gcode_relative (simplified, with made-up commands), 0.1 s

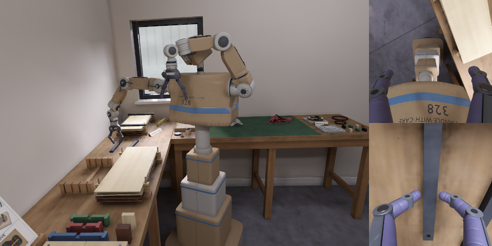R 61 -718 33, 0 0 -100, -40 92 0, 30, tips 0 -25 145, 0 22 146. L 279 -51 465, 0 0 -100, 0 -100 0, 126, tips 0 75 146, 0 -74 147. Base. Camera 1358 563 688, -85 -44 -29, -44 89 -5

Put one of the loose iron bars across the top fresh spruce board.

T1 G91 G1 X0.2 Y0.3 Z-3.9 A0.0 B0.0 C0.0 S24.6
T1 M100 (index) 0.0 -1.0 0.1
T2 G91 G1 X0.1 Y-0.3 Z0.0
